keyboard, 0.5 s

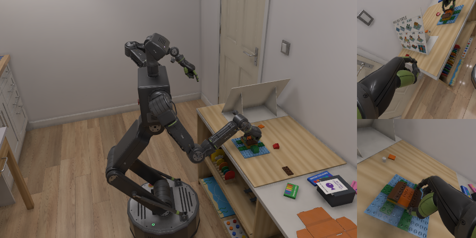R 380 1055 1444, -4 98 19, 96 -2 27, 37, tips 18 12 124, 18 84 125, 7 45 63, -10 43 56, -22 42 51. L 39 887 1974, 2 100 0, -96 1 28, 0, tips 33 -78 94, 29 -110 121, 5 -41 64, -9 -38 59, -22 -37 54. Base. Camera 1118, -2 52 85, 100 5 0

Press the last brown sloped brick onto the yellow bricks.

R> a1 f13 x15 thumb -1 -1 1 L> a1
